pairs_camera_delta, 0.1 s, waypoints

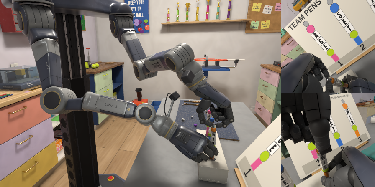R 223 182 564, 73 55 41, 43 10 -90, 0, tips 16 36 124, 16 56 125, 7 45 64, -10 43 56, -22 42 51. L 222 103 547, 1 96 27, -97 -5 24, 2, tips 18 -34 107, 19 -58 109, 6 -45 79, -10 -41 70, -22 -40 62. Base. Camera 412, -2 -96 -28

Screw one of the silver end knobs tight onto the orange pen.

R: position x=-1 y=+0 z=+0 rotation rx=-0.2 ry=-0.2 rz=+0.9 thumb thumb_x=+1 thumb_y=+7 thumb_z=-2 index index_x=+1 index_y=-7 index_z=-3 middle middle_x=+0 middle_y=+0 middle_z=+0 ring ring_x=+0 ring_y=+0 ring_z=+0 little little_x=+0 little_y=+0 little_z=+0 | L: position x=+0 y=+0 z=+0 rotation rx=+0.0 ry=+0.1 rz=+0.1 grip=-2 thumb thumb_x=-3 thumb_y=-3 thumb_z=-1 index index_x=+3 index_y=+3 index_z=-1 middle middle_x=+0 middle_y=+0 middle_z=+0 ring ring_x=+0 ring_y=+0 ring_z=-1 little little_x=+0 little_y=+0 little_z=-1 | base forward=+0 left=+0 turn_left=+0.0
